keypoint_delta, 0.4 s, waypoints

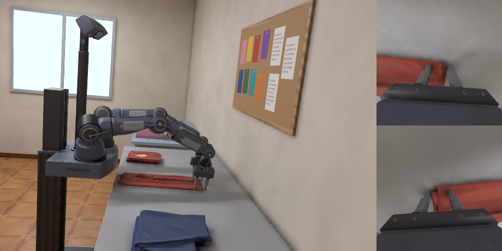R 131 624 1701, -8 98 17, -99 -7 -10, 46. L 117 626 1859, -5 98 -17, 99 7 10, 41. Base. Camera 642, 2 16 99, 100 -10 0

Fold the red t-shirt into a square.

R494500499486499500512501502 L494500500494500498510501500
